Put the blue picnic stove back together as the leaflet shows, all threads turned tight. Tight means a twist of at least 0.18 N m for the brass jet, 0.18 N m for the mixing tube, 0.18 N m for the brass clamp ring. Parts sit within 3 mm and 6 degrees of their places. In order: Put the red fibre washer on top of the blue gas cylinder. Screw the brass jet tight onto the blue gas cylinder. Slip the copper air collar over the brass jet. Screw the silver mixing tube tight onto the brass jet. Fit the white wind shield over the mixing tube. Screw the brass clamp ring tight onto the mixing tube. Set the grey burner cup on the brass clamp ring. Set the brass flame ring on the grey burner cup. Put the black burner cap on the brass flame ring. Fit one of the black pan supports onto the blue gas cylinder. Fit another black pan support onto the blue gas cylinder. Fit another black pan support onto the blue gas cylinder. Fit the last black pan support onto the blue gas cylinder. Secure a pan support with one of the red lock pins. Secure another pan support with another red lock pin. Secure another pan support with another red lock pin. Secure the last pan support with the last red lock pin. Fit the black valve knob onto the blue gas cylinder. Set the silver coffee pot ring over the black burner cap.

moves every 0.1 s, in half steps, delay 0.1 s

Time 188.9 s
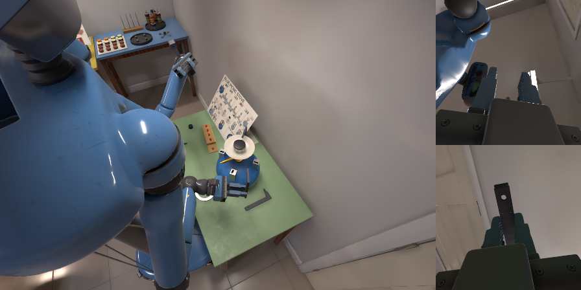C554 R516696334598519495505500600019e454675258 L464600409523456413578455543034e411680417

B501506496
B503517488
B506529480
B508539473
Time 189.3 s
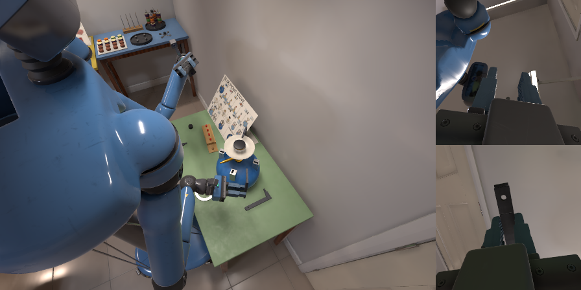C554 R514697335598520493507500600019e451676260 L464600410521457412579455541034e411680419

B509547467
B511554461
B513558458
B513560457
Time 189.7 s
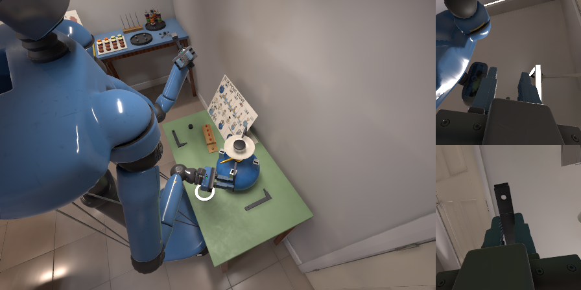C554 R502696343597519482518500598019e433676274 L460600424511456411583455532034e409680436

B513559457
B513557458
B512553461
B509547466
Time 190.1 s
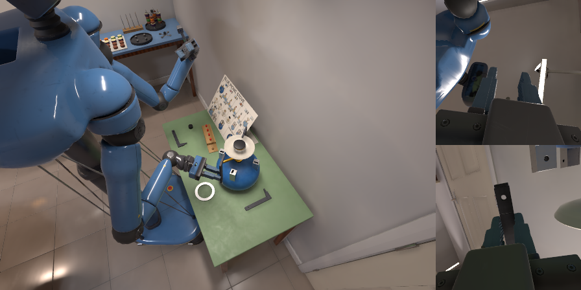C554 R489696354593519470531500595019e411676294 L458600440499456410587455521034e409680458

R501500496 B507538473
B505527480
B503516487
hold
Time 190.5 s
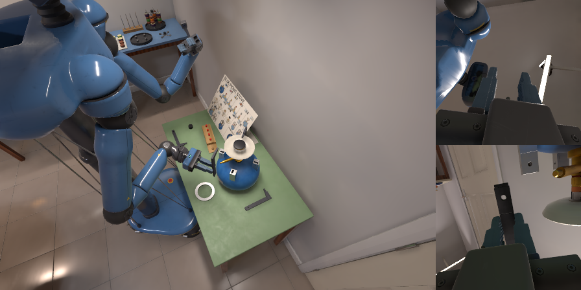C554 R482696362591519462538500592019e399676309 L458600449492456410588455514034e411680473

hold
hold
hold
hold
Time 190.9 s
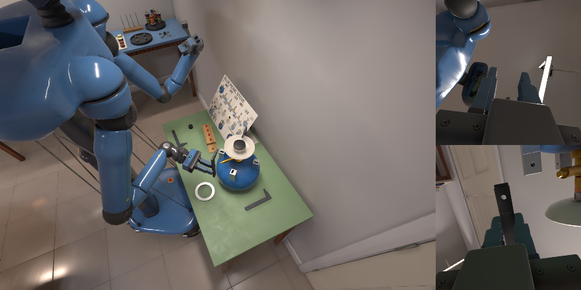C554 R482697360591520462538500592019e397676310 L459600447492457410588455514034e411680474

hold
hold
hold
hold
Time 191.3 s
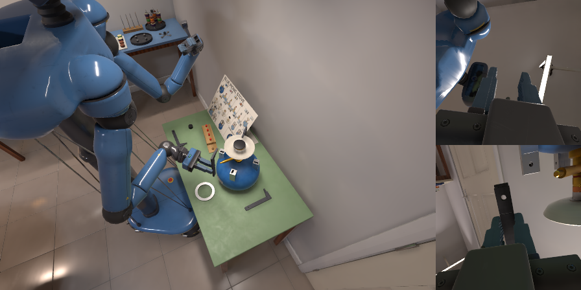C554 R482696361591519462538500592019e397676310 L458600449492456410588455514034e411680474

hold
R515498504498500499500
R536498511
R556496514498500499500
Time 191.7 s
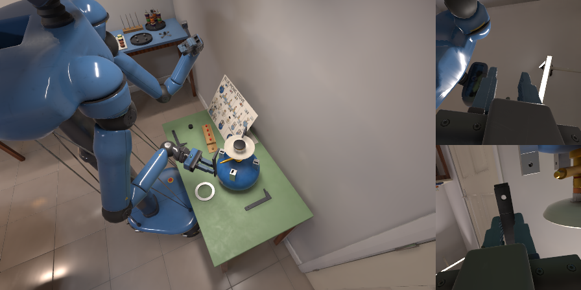C554 R485696361591519462539501592019e396676312 L458600448492457410588455514034e411680474

R566496515
R557498512502500501500
R540500507
R520502504
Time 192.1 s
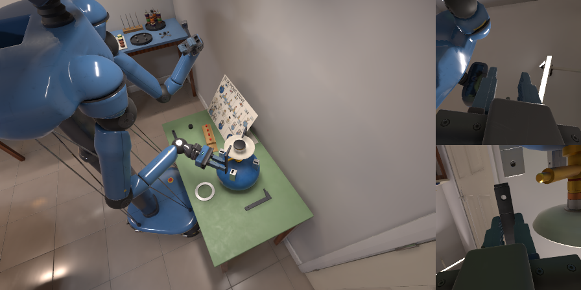C554 R498696364590520462539501592019e392681326 L458600448492456410588455514034e411680474

R506500502501500498500
hold
hold
R510500503
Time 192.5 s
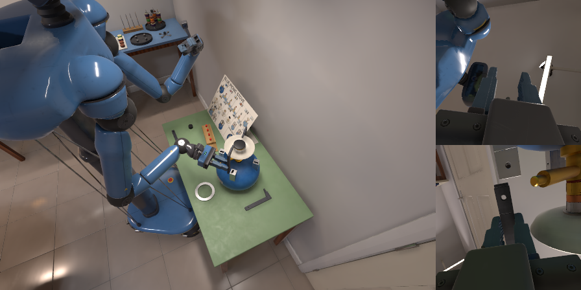C554 R499696365590519462539500592019e392682328 L458600448492456410588455514034e411680474

R519502506
R521502508
R519502507501498498500
R510506503
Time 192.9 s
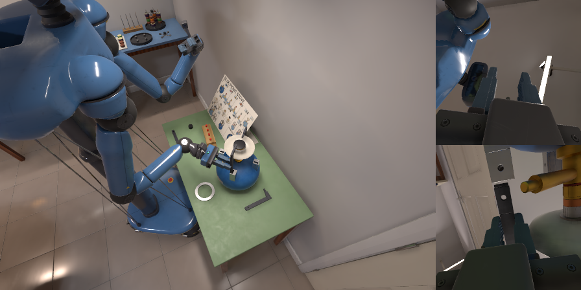C554 R503697366590519462539500592019e393684331 L458600448492456410588455514034e411680474

R502510501
R498510501
R498510499
R500506500
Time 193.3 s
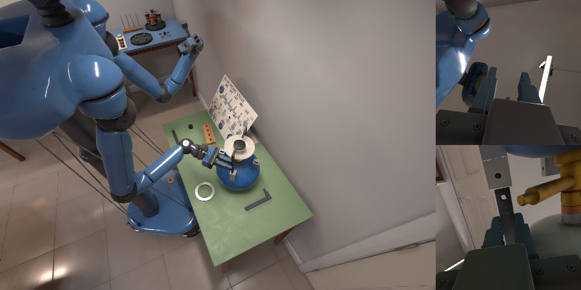C554 R504699366591519463538500592019e394684332 L458600448492456410588455514034e411680474

hold
hold
hold
R500512500
R500526500
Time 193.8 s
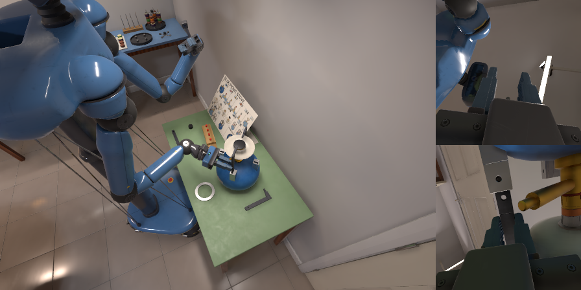C554 R504700366591519463538500592019e394684332 L458600448492456410588455514034e411680474

R500528500
R498524499500500500510
R498512499
hold
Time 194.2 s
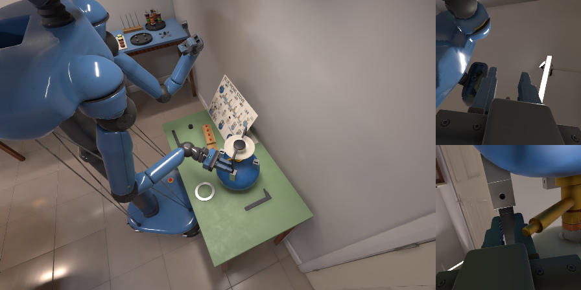C554 R504706366591519462538500592019e394684333 L458600448492456410588455514034e411680474

R500502500
hold
hold
R498498501
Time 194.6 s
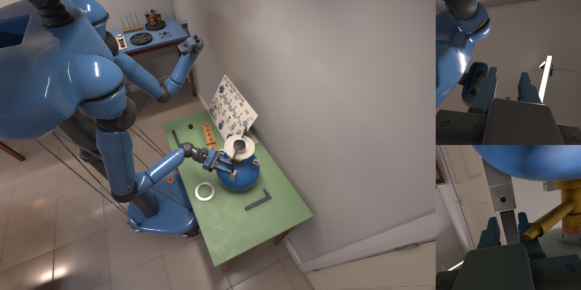C554 R504706366591519463538500592029e394684333 L458600448492456410588455514034e411680474

R483496508
R470492510
R469486506502504499500
R474480497507510496500
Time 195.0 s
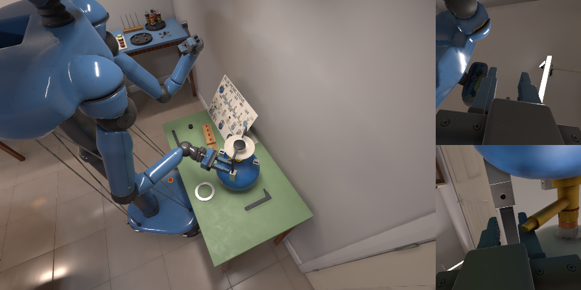C554 R500705368591519463538500592029e395684330 L458600448492456410588455514034e411680474

R476470481517522490500
R481460465527532485500
R486458456533538480500
R489462451538540478503
